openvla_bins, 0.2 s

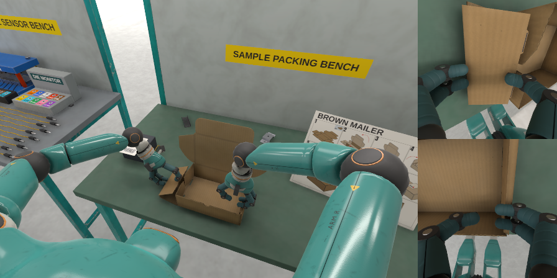R 88 216 784, -6 73 68, 94 27 -21, 21, tips 0 -20 129, 12 18 130, -12 18 130. L -146 169 898, 52 75 41, 78 -24 -57, 51, tips 0 34 131, 12 -34 131, -12 -35 131. Base. Camera 752, -1 -76 -65

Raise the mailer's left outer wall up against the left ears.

128 128 128 128 128 128 51 128 128 128 128 128 128 128 128 128 131 118 118 122 139 115 93 128 128 128 128 129 128 128 129 128 128 128 128
